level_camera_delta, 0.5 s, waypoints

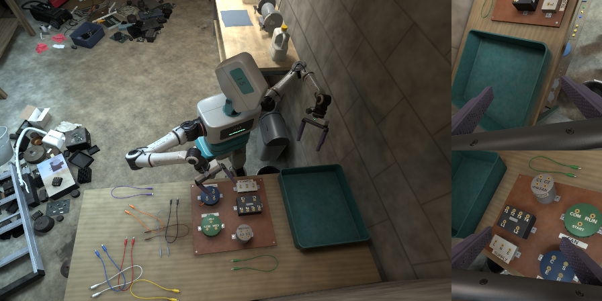R 47 1144 467, 53 82 -24, -82 41 -41, 128. L 543 1144 750, -14 82 -56, -55 41 73, 128. Base. Camera 1411, 5 86 52, 100 -6 0

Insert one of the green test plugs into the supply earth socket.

R500500500500500500500 L500500500500500500500 B500500324
